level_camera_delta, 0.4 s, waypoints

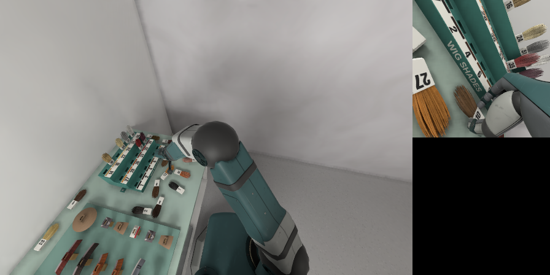R -233 700 435, 12 92 36, -95 0 31, 12, tips 15 28 124, 15 65 125, 6 44 74. Base. Head 13 50. Camera 715, 0 77 64, 100 0 0

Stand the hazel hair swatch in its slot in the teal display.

R500501500500500500488t501507498i501492498m500500497 B500500500
